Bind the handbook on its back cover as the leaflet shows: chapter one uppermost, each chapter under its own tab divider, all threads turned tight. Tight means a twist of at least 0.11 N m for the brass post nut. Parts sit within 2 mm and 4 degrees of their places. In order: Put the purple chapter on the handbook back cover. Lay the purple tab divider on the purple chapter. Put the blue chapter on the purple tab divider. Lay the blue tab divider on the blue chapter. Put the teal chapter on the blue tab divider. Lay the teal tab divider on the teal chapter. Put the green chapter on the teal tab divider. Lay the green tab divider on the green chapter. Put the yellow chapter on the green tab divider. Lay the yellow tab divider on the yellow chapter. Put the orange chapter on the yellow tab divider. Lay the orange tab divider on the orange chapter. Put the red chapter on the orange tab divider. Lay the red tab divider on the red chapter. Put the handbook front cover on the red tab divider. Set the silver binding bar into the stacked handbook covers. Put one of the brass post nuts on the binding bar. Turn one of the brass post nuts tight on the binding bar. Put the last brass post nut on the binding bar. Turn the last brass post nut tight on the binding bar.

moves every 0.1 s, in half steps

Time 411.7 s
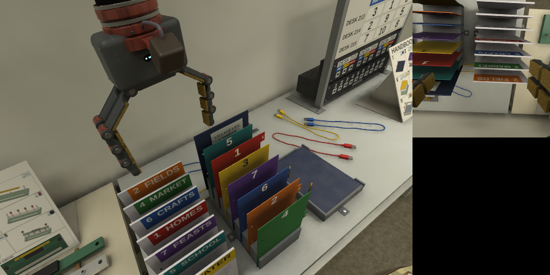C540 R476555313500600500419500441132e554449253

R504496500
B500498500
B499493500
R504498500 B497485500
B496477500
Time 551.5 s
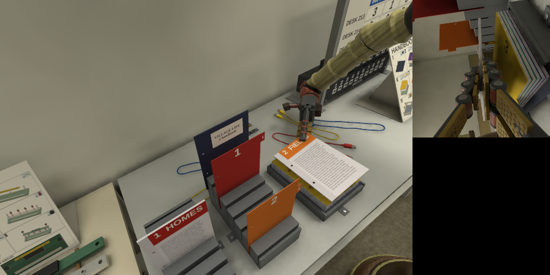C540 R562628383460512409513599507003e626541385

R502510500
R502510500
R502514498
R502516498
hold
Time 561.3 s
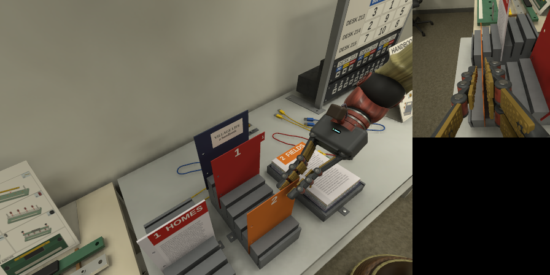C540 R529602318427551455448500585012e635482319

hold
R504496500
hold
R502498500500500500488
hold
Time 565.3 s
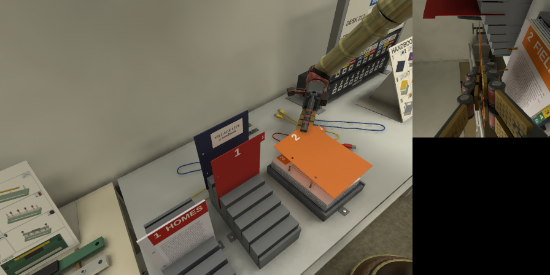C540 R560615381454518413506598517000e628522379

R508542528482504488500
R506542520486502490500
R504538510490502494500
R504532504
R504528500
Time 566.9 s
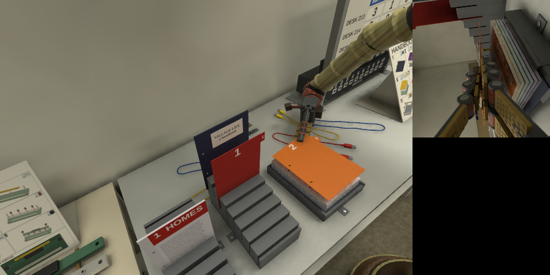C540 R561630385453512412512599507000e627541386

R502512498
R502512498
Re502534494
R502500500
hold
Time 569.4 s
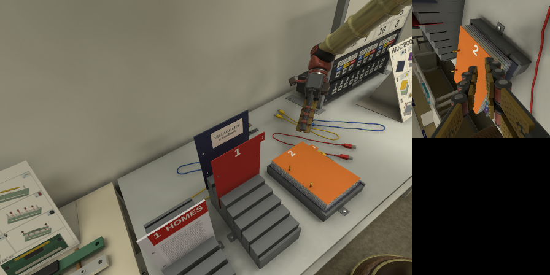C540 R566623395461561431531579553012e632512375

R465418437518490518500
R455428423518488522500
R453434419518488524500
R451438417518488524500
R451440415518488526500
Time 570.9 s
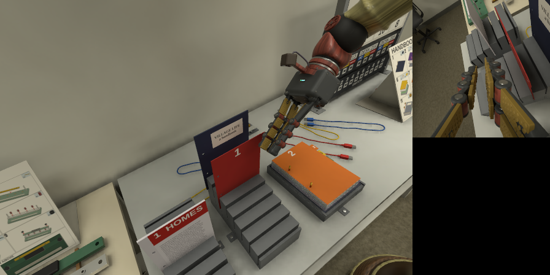C540 R521583333438561451467536587012e633475324

R415462435520488528500
R413464437520488528500
R409472439520488528500
R405478441520488528500
R405492441518490526500
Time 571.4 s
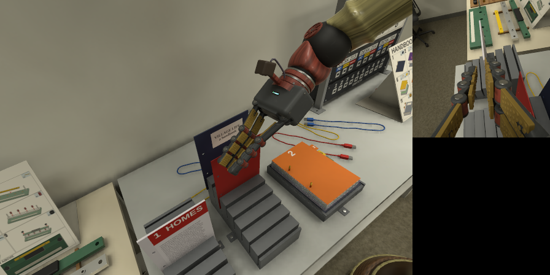C540 R497577318430555454452511587012e627477317

R409506443516492522500
R425528453512494516500
R443546465506496510500
R464554479
R474550484
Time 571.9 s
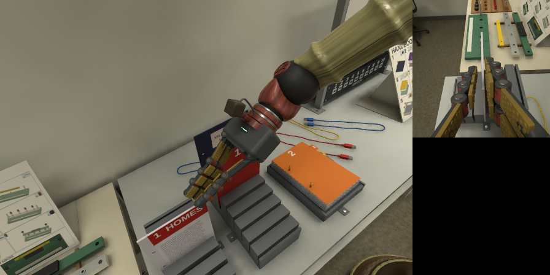C540 R481587308427552455447500585012e614488314

R482542488500502502500
R486534490
R490526490
R492520492
R498512496
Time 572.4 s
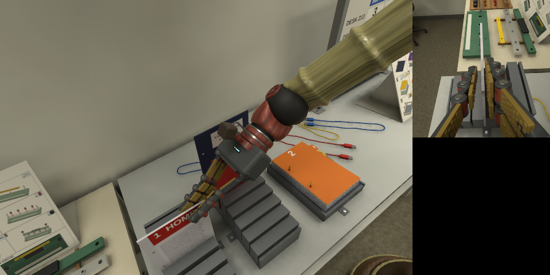C540 R477595305427552455448500585012e609494314

R500502500
hold
hold
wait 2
R504496500500500500488
hold
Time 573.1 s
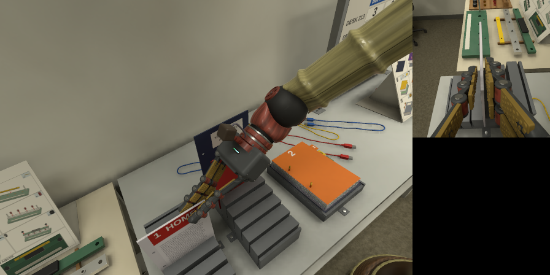C540 R477596306427552456448500585012e608495314

hold
hold
hold
hold
hold
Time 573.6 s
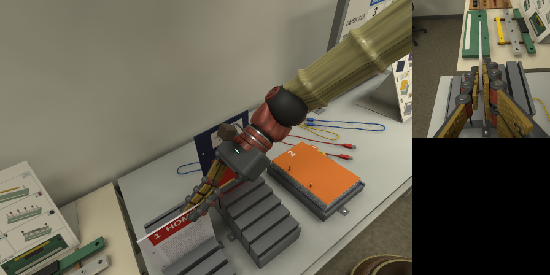C540 R477596306427552456448500585003e608495314

hold
R504486500
R508466502
R514442506
R520424510
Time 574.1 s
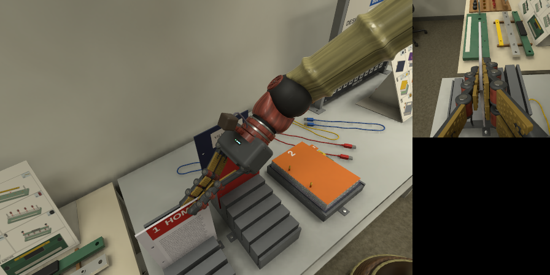C540 R479589307427552456448500586003e611491314

R526412514498500500500
R536404519494500498500
R552420529488500492500
R573452545478502484500
R585490555470502478500
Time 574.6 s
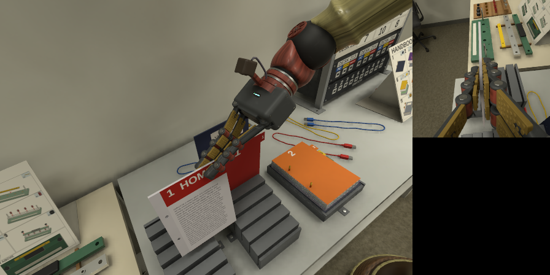C540 R491572314430552452450513586003e622479315

R589512559468502476500
R587526555468502476500
R585532553468502476500
R585534553466502476500
R585534555466502476500
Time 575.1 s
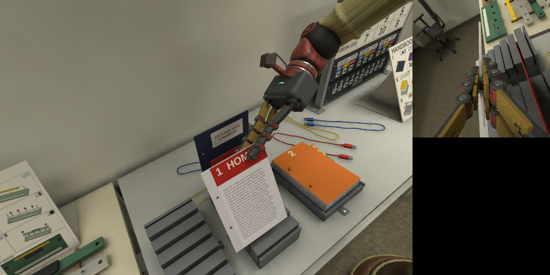C540 R512579329439549438458546578003e625479326

R587538555468502476500
R585538555468502476500
R585538553466502476500
R583538555466502476500
R581540557468502478500
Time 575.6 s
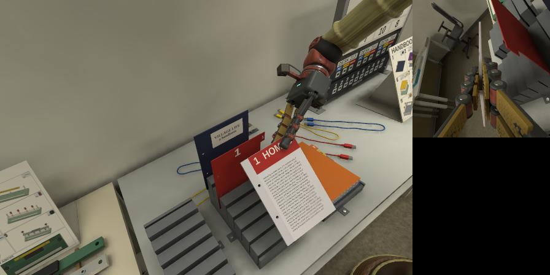C540 R533589343446542427472573562003e626485341

R581540557468502478500
R579540559468502476500
R575540561468502476500
R569542567468504476500
R561546571466504476500
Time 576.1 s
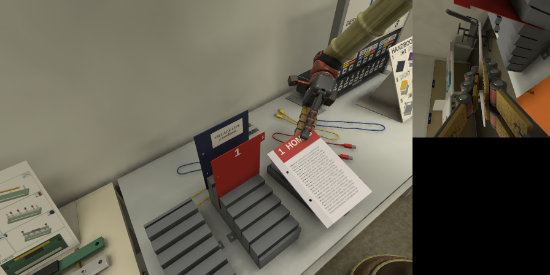C540 R551600359451530418490591539003e627498359

R551548577466504476500
R543552583468502478500
R533554584470502480500
R525556574474504482500
R519556558480504484500
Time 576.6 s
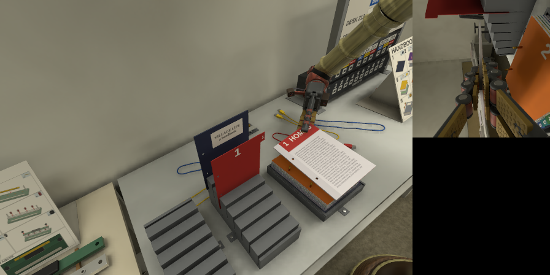C540 R559614379454516413508599515003e628521378

R515550542484502488500
R510544528490502492500
R504540516494502496500
R502534506
R502530500
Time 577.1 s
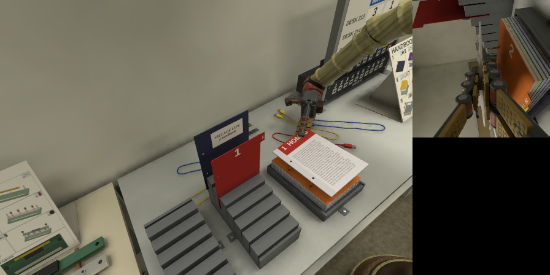C540 R561625385454513412513599508003e627536384

R504520498
Re506540494
Re506534490
R502496500498500500500
Re504526492
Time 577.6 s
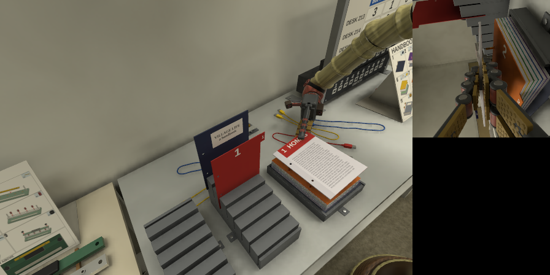C540 R561627385454513412513599508003e628539384

Re504524492
hold
hold
R502498498
R502502498
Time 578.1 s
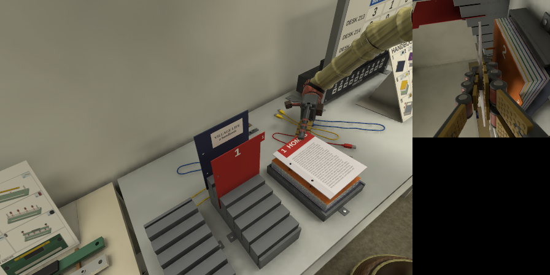C540 R561627385454513412513599508003e628540384

R502506498
R504508498500502500500
R502510498
R502512498
R502514498
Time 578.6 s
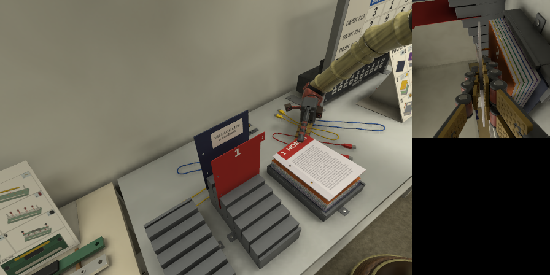C540 R561630385454512412513599507003e628543384

R502514498
hold
hold
R502496498
hold
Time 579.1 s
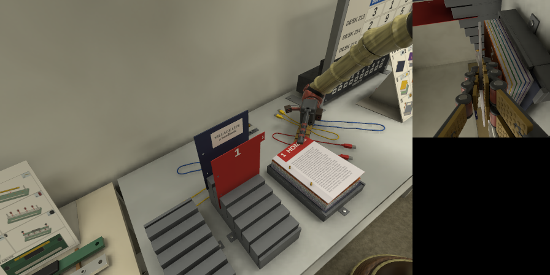C540 R561632385454513412513599508003e628544384

hold
hold
R502498498500500500510
R502500498500500500506
hold
hold
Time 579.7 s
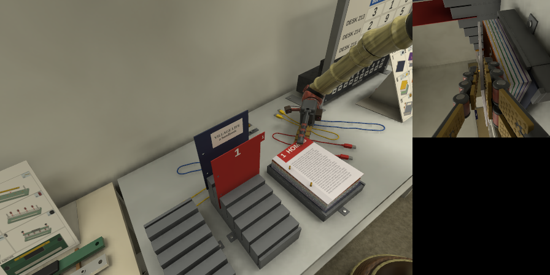C540 R561633385454513412513599508012e628545384

hold
hold
R502496500502500500500
R506494508508500496500
R512492518518500490500
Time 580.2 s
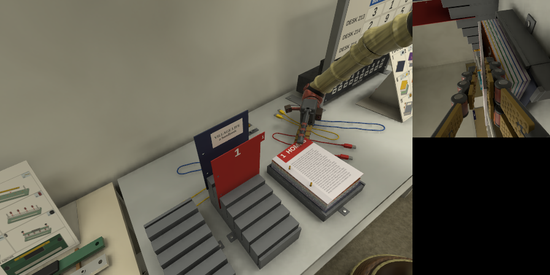C540 R561633386454517413515598511012e628544384

R516490526528500486500
R518490530534500484500
R518490532536500481500
R520490534536500481500
R520492534536500481500
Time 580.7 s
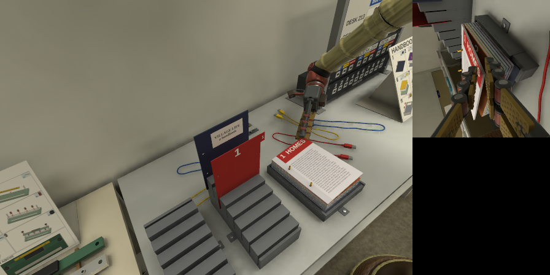C540 R566631394458547422529588538012e631527381

R516486530536500483500
R504460514532496496500
R490432496526492510500
R478424478524488522500
R472432466524486526500
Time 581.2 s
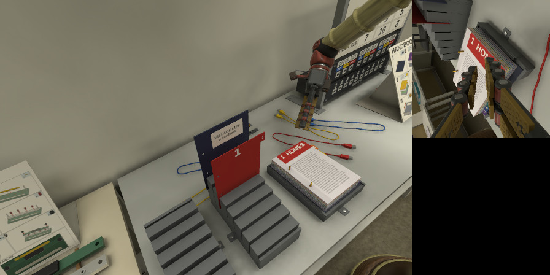C540 R564620394458563435522577560012e633508372

R467442460524486528500
R465444459522486530500
R467446458522486530500
R467448458522486530500
R467448458524486528500
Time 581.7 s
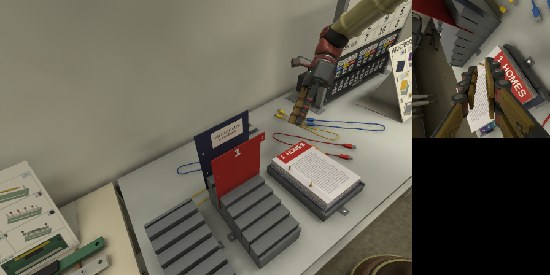C540 R556608385450565442498566575012e635494359

R467450456522486528500
R465448459522486530500
R465452459522486530500
R465450459524486530500
R467450456522486528500
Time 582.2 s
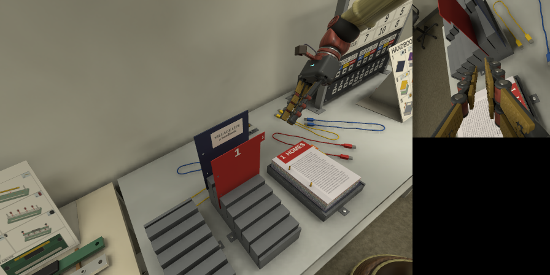C540 R545595373440562450472543586012e637485346

R467450456522486530500
R465452457522486530500
R463454457524488530500
R461454455522488530500
R455458451522486528500
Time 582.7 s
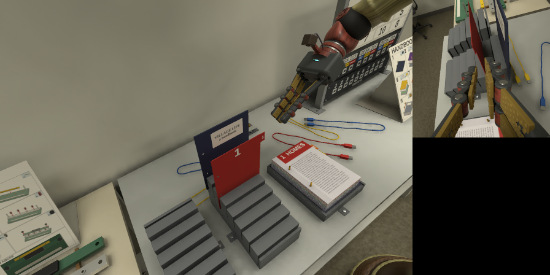C540 R535584362431556454455515588012e640479335

R449466447522486528500
R441488449516490522500
R441510453508494514500
R445526463504498506500
R456526471
